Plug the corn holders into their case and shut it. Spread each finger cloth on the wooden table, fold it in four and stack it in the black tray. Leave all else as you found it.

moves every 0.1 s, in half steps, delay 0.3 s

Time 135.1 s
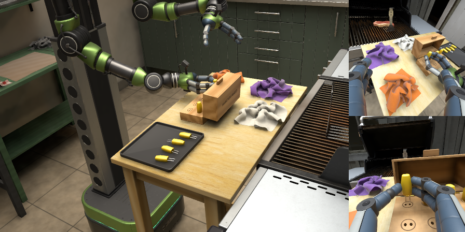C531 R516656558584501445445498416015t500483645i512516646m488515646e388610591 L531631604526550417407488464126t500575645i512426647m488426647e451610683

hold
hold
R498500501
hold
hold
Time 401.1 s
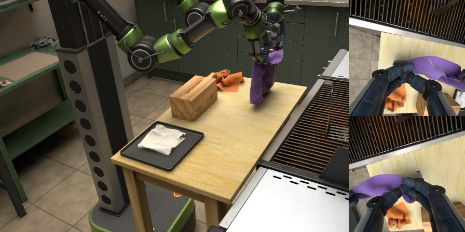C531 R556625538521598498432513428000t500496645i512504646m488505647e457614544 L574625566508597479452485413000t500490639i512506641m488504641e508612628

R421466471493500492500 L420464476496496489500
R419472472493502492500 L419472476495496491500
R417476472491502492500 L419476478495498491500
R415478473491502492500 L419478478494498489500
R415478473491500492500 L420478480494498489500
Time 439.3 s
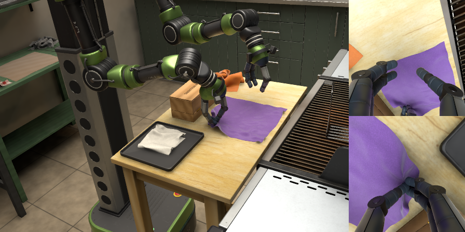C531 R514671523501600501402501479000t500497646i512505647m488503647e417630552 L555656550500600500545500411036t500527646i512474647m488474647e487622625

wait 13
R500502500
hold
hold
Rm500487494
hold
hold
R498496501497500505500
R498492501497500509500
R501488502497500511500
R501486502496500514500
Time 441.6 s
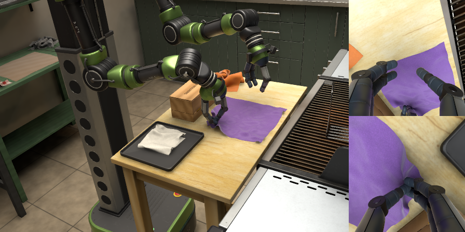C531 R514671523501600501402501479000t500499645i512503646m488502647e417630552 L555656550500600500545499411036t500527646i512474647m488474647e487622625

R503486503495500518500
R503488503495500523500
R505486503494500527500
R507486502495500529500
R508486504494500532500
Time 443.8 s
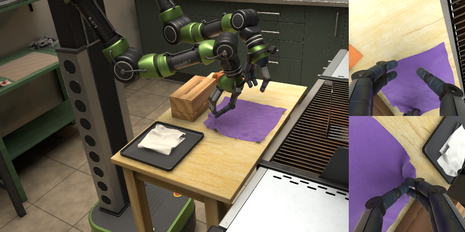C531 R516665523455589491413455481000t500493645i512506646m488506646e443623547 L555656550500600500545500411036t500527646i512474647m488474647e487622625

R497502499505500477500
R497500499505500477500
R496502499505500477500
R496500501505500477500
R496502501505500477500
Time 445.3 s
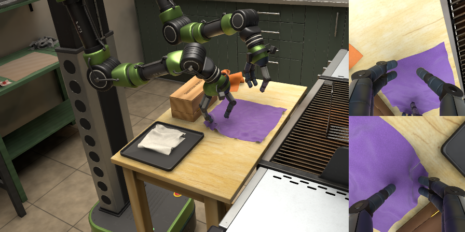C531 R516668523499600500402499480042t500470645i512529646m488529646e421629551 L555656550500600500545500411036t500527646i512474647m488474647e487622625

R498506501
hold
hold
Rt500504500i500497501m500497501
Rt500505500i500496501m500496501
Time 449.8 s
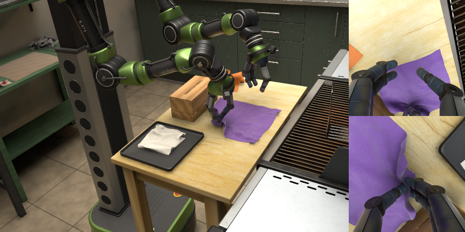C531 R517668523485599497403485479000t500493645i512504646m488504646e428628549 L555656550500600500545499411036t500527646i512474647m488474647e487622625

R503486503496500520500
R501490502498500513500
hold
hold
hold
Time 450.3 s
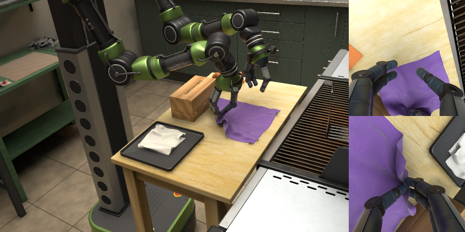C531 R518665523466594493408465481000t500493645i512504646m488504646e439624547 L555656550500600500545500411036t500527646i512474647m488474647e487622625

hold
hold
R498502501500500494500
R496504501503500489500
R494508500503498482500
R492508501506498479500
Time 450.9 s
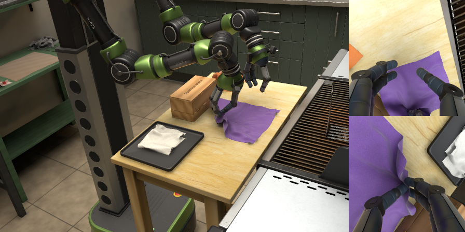C531 R518664523463593493409463481000t500493645i512504646m488504646e441623547 L555656550500600500545500411036t500527646i512474647m488474647e487622625

R491510499505498477500
R492510501505498475500
R491510499505498475500
R492510501505498475500
R492510501506498475500
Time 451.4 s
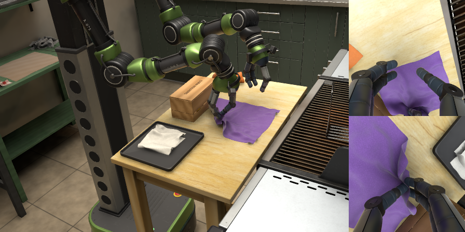C531 R517666523476597495405475479000t500493645i512504646m488504646e434626548 L555656550500600500545499411036t500527646i512474647m488474647e487622625

R494510500506498475500
R493512498505498477500
R493514498505498482500
R494514500502498487500
R496512501502500493500
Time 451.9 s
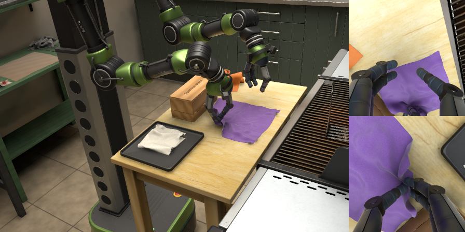C531 R516669523494600499403494477000t500494645i512504646m488504646e424629550 L555656550500600500545500411036t500527646i512474647m488474647e487622625

R499508503
hold
hold
hold
Rt500512494i500491495m500492496
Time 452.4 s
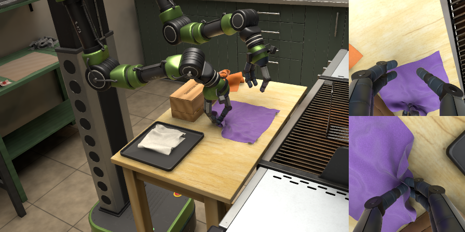C531 R516671523501600500403501476000t500494645i512504647m488504646e420630551 L555656550500600500545500411036t500527646i512474647m488474647e487622625

R496500501t500498498i500504499m500505499
Rt500482500i500519500m500519500
Rt500477501i500523501m500524501
Rt500479501i500525500m500520501
R498500501t500490501i500520500m500513501
Ri500515499m500508500
Ri500509500m500506500
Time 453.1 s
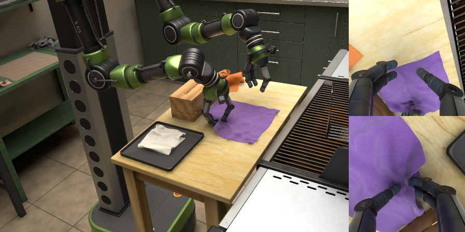C531 R516671523501600500403501476033t500473645i512523646m488524646e419630551 L555656550500600500545499411036t500527646i512474647m488474647e487622625

R496500501t500501499m500502500
R494500500t500506498i500495500m500495499
R491500499t500512497i500488500m500489499
R491500499t500516495i500484498m500486497
R491500499t500494501i500496501m500503501
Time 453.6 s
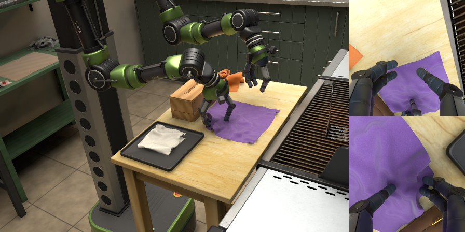C531 R516671523501600500403501476046t500471645i512537646m488531646e419630551 L555656550500600500545500411036t500527646i512474647m488474647e487622625

R491500499t500489503
R489498499i500505502
R489500499m500505501
R489500499i500504501
R489500499i500504501m500503501
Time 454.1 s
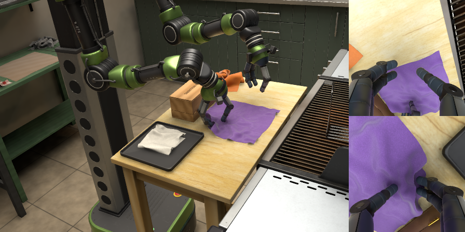C531 R514671522501600500403501476036t500472645i512526646m488526646e418630551 L555656550500600500545500411036t500527646i512474647m488474647e487622625

R489502499
R487502500i500503501
R487502500
hold
R489502499499500498500
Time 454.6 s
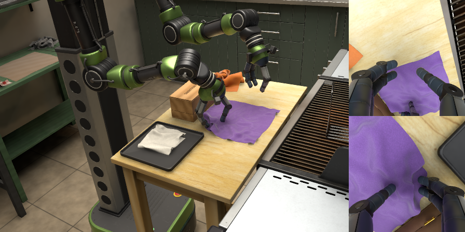C531 R512671522501600500403501476042t500470646i512529647m488529647e417630552 L555656550500600500545499411036t500527646i512474647m488474647e487622625

R487500500501500496500
R485500499501500491500m500501500
R485500499503500489500
R487494498
R491486499
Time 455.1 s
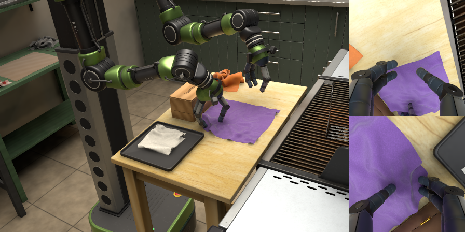C531 R510671521502600500403502476042t500470646i512529647m488529647e415630552 L555656550500600500545500411036t500527646i512474647m488474647e487622625

R501474502501500497500
R512460504i500500499m500499500
R516460505i500498499
R512472504
hold
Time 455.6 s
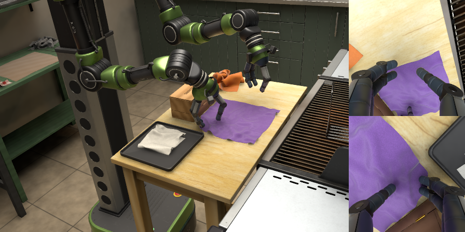C531 R509668521507600502403507476043t500470646i512531647m488530647e412631554 L555656550500600500545500411036t500527646i512474647m488474647e487622625

hold
hold
hold
R503498495500504500500 L494502500t500503500i500497500m500497500
R506498487500510500500 L489506497500498500500
R511498477499520503500 L482512495500496500500
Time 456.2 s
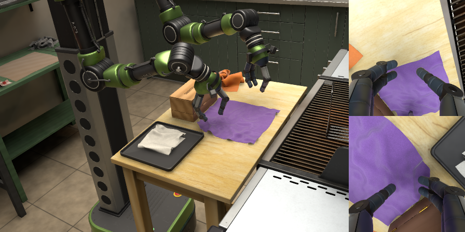C531 R511664522507600502403507476042t500470646i512529646m488529647e414630553 L555656550500600500545499411036t500527646i512474647m488474647e487622625

R515500470499526504500 L477514493
R519500462499530504500 L472516492500496500500
R520500460499532504500 L470518491500494500500
R520498458499534504500 L469520489
R520500460499534504500 L470522491500494500500
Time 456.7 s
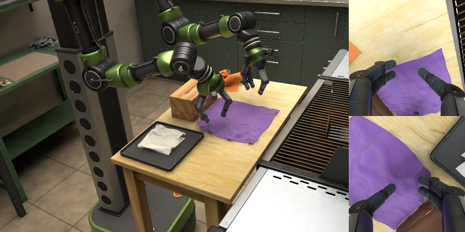C531 R513664518505600501401505487042t500470646i512529646m488529647e417630551 L552658549500600500547500411041t500530646i512471647m488471647e486622625

R518508465499530504500 L467530490500494500500
R513518470499526504500 L467538490
R508528480 L477544493
R503534491 L484544497500498500500
R499532498498504501500 L494536500
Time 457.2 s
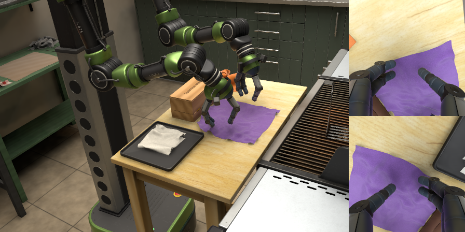C531 R518666509501600501401501512042t500470646i512529646m488529647e424629548 L546664546500600500550500414041t500530646i512471647m488471647e481624627

R499524503 L498526501
R499514503 L499514503
hold
hold
hold
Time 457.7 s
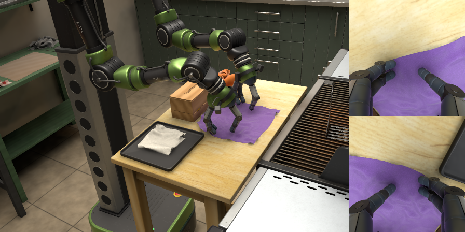C531 R519671507501600500401501516042t500470646i512529646m488529647e424629548 L544671546500600500551500414041t500530646i512471647m488471647e480624627

Rt500504500i500497500m500496500 Lt500496500i500504500m500504500
Rt500505500i500496500m500495500 Lt500495500m500505500
Rt500505500 Lt500495500i500505500
Rt500505500i500496500m500495500 Lt500495500i500504500m500505500
Rt500505500i500496500m500496500 Lt500495500i500504500m500505500
Rt500505500i500496500m500496500 L499502503500500500500t500495500i500504500
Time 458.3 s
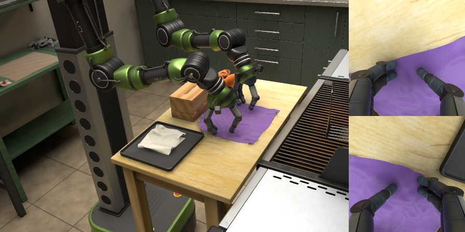C531 R519671507501600500401501516034t500474646i512526646m488525646e424628548 L544671546500600500551500414034t500526645i512475646m488475646e480624627

Rt500505500i500496500m500496500 Lt500495500i500504500m500504500
Rt500505500i500496500m500496500 Lt500495500i500504500m500504500
Rt500505500i500496501m500496501 Lt500495500i500504500m500504500
Rt500505500i500496501m500496501 Lt500495500i500504500m500504500
Rt500505500i500496500m500495500 Lt500495500i500504500m500504500
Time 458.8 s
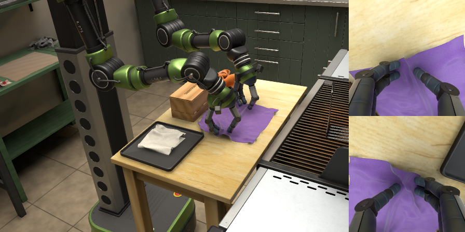C531 R519671507501600500401501516023t500480646i512521646m488520646e424629548 L544671546500600499551499414023t500520645i512480646m488481646e480624627

Rt500505500i500495500m500495500 Lt500495500i500504500m500504500
Rt500505500i500495500m500495500 Lt500495500i500504500m500505500
Rt500505500i500496500m500495500 Lt500495500i500504500m500505500
Rt500505500i500496500m500495500 Lt500495500i500504500m500505500
Rt500506500i500496500m500495500 Lt500495500i500504500m500505500
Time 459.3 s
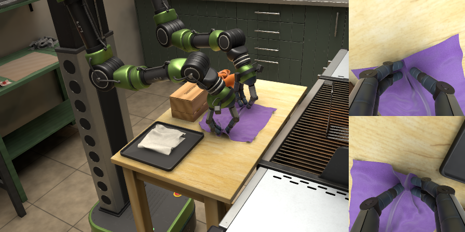C531 R519671507501600500401501516010t500487646i512515646m488514647e424629548 L544671546500600499551499414010t500513645i512486646m488486646e480624627

Rt500506500i500496500m500495500 Lt500495500i500504500m500505500
Rt500506499i500496500m500495500 Lt500495500i500504500m500505500
Rt500507499i500495500m500494500 Lt500499500i500504500m500505500
Rt500503499i500495500m500494499 Li500505500m500506500
Rt500502499i500494500m500498499 Lt500501499i500505500m500506499
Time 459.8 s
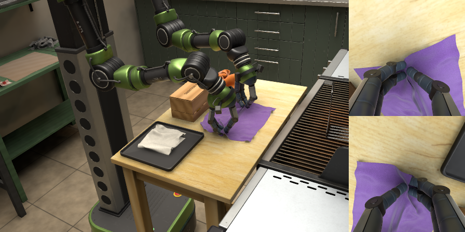C531 R519671507501600500401501516000t500493646i512509646m488508647e424629548 L544671545500600499551499414000t500507646i512491646m488493647e480624627

Ri500493499 Li500505500
Rt500505498i500498499m500497499 Lt500498499i500503500m500502499
Rt500511496i500494497m500492497 Lt500492497i500503498m500506497
Rt500516492i500490495m500487495 Lt500486494i500507496m500510495
Rt500519490i500487493m500485493 Lt500482491i500510494m500514493
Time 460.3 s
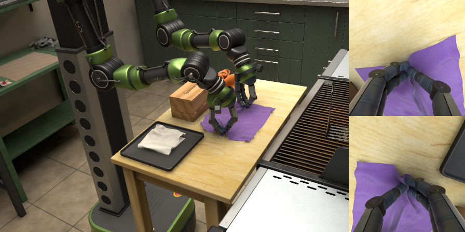C531 R519671507501600500401501516000t500492647i512505648m488507647e424629548 L544671546500600499551499414000t500510646i512497647m488497647e480624627

R496504501
Lt500484492
hold
R497504503 L498504501
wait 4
R499504503 L498502501
hold
hold
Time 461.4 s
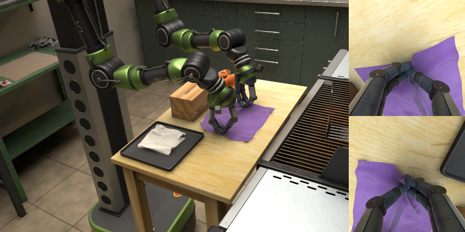C531 R519671507501600500401501516000t500494646i512505647m488506647e424629548 L544671545500600499551499414000t500507645i512499645m488496647e480624627

hold
hold
R499504504 L498502501
hold
hold
L496502501
hold
hold
L498502501
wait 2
R499496503 L500496500
R501490504 L501488497
R505482503 L501482496
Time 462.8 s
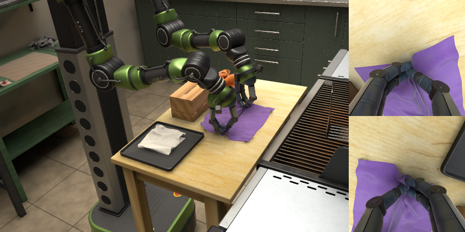C531 R519671508501600500401501516000t500494646i512505647m488506647e424628548 L544671545500600500551499414000t500507645i512499645m488496647e480624627

R504476501 L501476496
R504474501 L501476496
R504476501 L501478497
L501484497
hold
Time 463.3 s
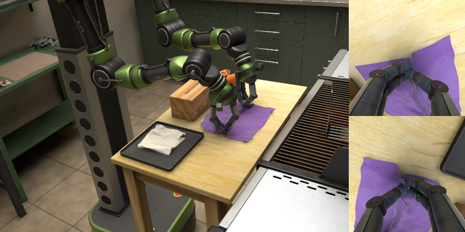C531 R520669508501600500401501516000t500494646i512505647m488506647e425628547 L544668544500600500551500414000t500504644i512499645m488499646e480624626

R501496502
L499498503
Lt500489494i500507496m500508495
Lt500494497i500503498m500504497
Lt500499500i500499501m500499500
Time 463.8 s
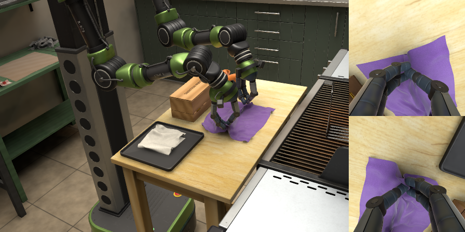C531 R521666507501600500401501516000t500494646i512505647m488506647e426628547 L544666544500600500551500414000t500504644i512499645m488499646e481623625

Lt500501500i500498501m500499500
L498500501t500505501i500495501m500495500
L497502503500502500500t500514501i500486501m500486501
L497502503500504500500t500520501i500479501m500480501
L495504504m500482500
L497504503500504500500
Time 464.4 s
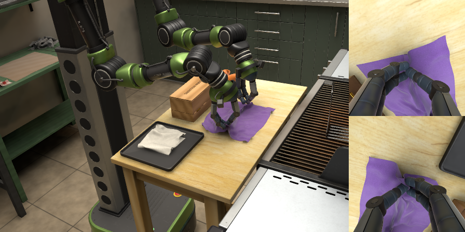C531 R521666508501600500401501516000t500494646i512505647m488506647e426628547 L544666544500600500551500414000t500507645i512495646m488495646e481624626

L495506504
L497506503m500498500
L497508503500502500500
L499512503
L499516503
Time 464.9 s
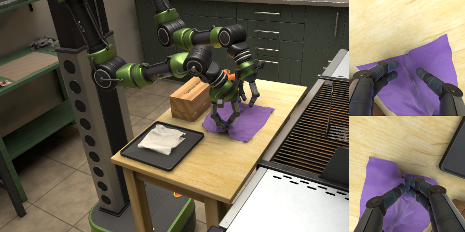C531 R521666508501600500401501516000t500494646i512505647m488506647e426628547 L544667544500600500549500413033t500526645i512475647m488475646e481624626

L498518501
L496516501
L496510501
hold
L499502503
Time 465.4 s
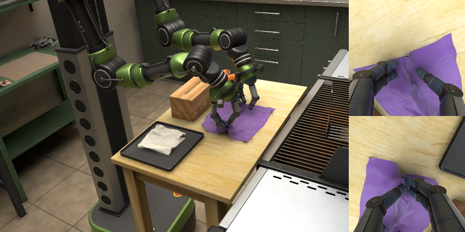C531 R521666508501600500401501516000t500494646i512505647m488506647e426628547 L544670544500600500548500412034t500526645i512475647m488475646e481624626

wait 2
Lt500508500i500491500m500492500
Lt500516500i500480499m500484500
Lt500522500i500472499m500480500
Lt500520499i500474498m500481499
Lt500514499i500481498m500485499
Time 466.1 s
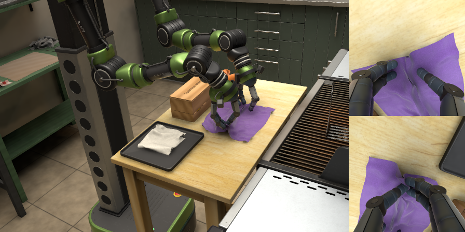C531 R521666508501600500401501516000t500494646i512505647m488506647e426628547 L544671544500600500548500412041t500530645i512472646m488472646e481624626

Lt500502500i500497500m500489500
Li500503501m500497500
Lt500489501i500511502m500509501
Lt500484499i500515501m500516500
Lt500482498i500516500m500518499
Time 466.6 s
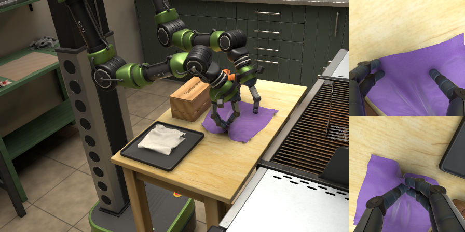C531 R521666508501600500401501516000t500494646i512505647m488506647e426628547 L544671544500600500548500412087t500551645i512445645m488449646e481624626

Lt500487498i500514500m500515499
Lt500492499i500511499m500510499
Lt500496500i500508500m500507500
hold
Lt500500501m500503501
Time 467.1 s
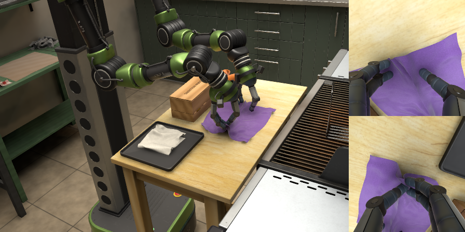C531 R521666508501600500401501516000t500494646i512505647m488506647e426628547 L544671544500600500548500412048t500531644i512462646m488468645e481624626

hold
Lt500498500i500503500m500503500
L498500501t500492499i500508500m500507499
Lt500486496i500512498m500511497
Lt500486496i500513498m500511497
Lt500489497i500511498m500510498
Lt500493499i500508499m500508499
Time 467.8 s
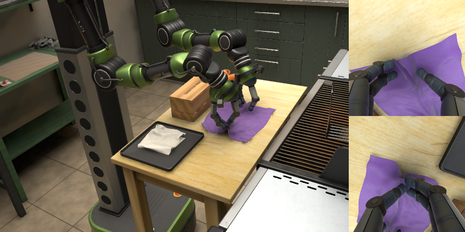C531 R521666508501600500401501516000t500494646i512505647m488506647e426628547 L544671544500600500548500412035t500526644i512470646m488476646e481624626

Lt500494499i500506499m500507499
Lt500495499i500506499m500506499
L498498501t500495499i500505499m500505499
Lt500496500i500505500m500504500
Lt500496500i500504500m500504500
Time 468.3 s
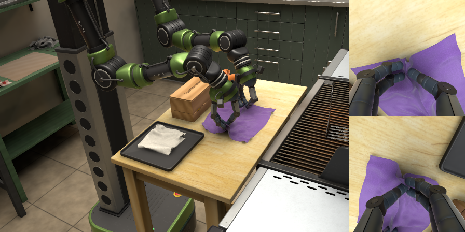C531 R521666507501600500401501516000t500494646i512505647m488506647e426628547 L544672544500600500548500412004t500509640i512486644m488491643e480624626

L496498501t500496499i500504499m500505499
Lt500495499i500504499m500506499
L496500501t500495498i500504499
Lm500507498
Lt500494498i500505499
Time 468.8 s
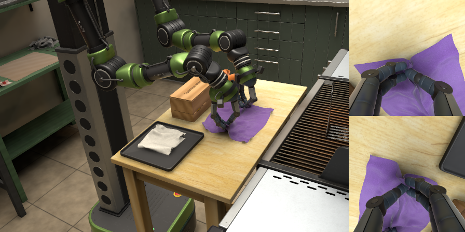C531 R521666507501600500401501516000t500494646i512505647m488506647e426628547 L543671544500600500548500412000t500505641i512491643m488494643e480624626

Lm500507497
L498500501t500493498
L496500501t500493497i500505498m500508497
hold
Lt500493497i500506498
L498500501
hold
Lt500492497m500509497
hold
Lm500509496
Lt500491496i500507497m500510496
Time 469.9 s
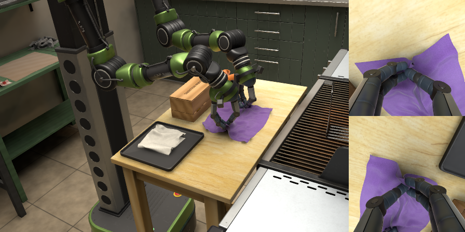C531 R521666508501600500401501516000t500494646i512505647m488506647e426628547 L543671544500600500548500412000t500505642i512493644m488495645e480624626

hold
L499496503
R499498503 L499490503
R499496503 L499484503
R499492503 L500480500
R500490500499498498500 L502478499499502498500
R502486499499496498500 L503478497
R505482496499496496500 L506476494497502497500
R507478496497494497500 L510470491496504495500
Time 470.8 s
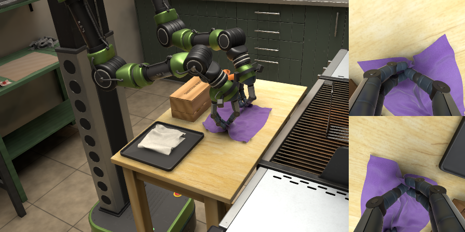C531 R521666508501600500401501516000t500494646i512505647m488506647e426628547 L543669544500600500548500412000t500504642i512493644m488495646e480624626

R508476493496494495500 L511468490496504495500
R509476495496494495500 L513466489496504495500
R507482496497496497500 L510474492
L505484496499502496500
hold
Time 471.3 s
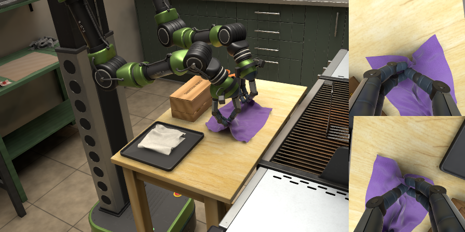C531 R522663507503600498401503513000t500494646i512505647m488506647e427628546 L545664542502600498546497411000t500504642i512493644m488495646e481623625

L499498503
hold
Lm500510495
R501496502 L500496500
R507488496499500498500 L508488498
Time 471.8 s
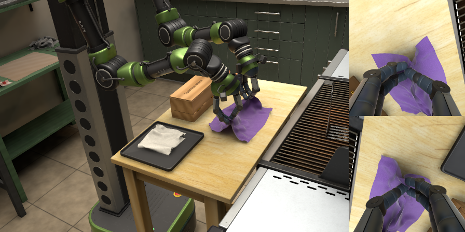C531 R523660506504600497401504511000t500494646i512505647m488506647e428627546 L546661541505600497545495411000t500504642i512493644m488495646e482623624

R514478491499500496500 L515480493497500499500
R519472487 L522472489
R522468484497500497500 L525468486497500497500
R524466484497500497500 L527466485
R525462481497500497500 L527464485498500494500
R526462483497500497500 L527462485498500494500
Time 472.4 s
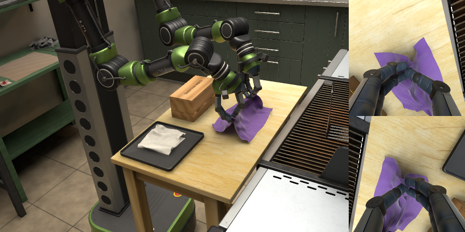C531 R526657504506600497401506511000t500494646i512505647m488506647e431626544 L549658539505600496545494411000t500504642i512493644m488495646e484621622

R525460481496500495500 L529462484496500495500
R527462481 L529462484496500495500
R527460481498500494500 L528460482
R528460482 L528460482497500497500
R528460482496500495500 L529460484497500497500
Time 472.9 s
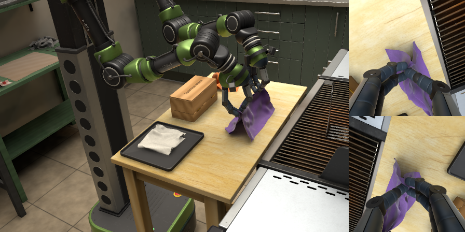C531 R531651500508600495401508511000t500494646i512505647m488506647e436625542 L554652536508600495545492411000t500504642i512493644m488495646e488619619

R524464484 L527466485497500497500
R521470487497500497500 L522470489499500496500
R512480492 L513480494499500496500
hold
hold
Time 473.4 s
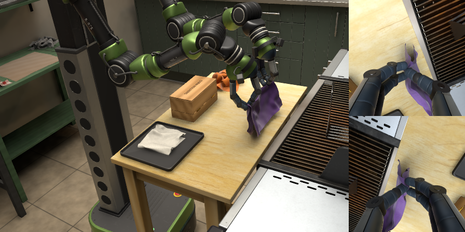C531 R537642496511599493401512511000t500494646i512505647m488506647e443621538 L561644532510599493545489411000t500504642i512493644m488495646e493615614

L499498503
hold
hold
hold
hold
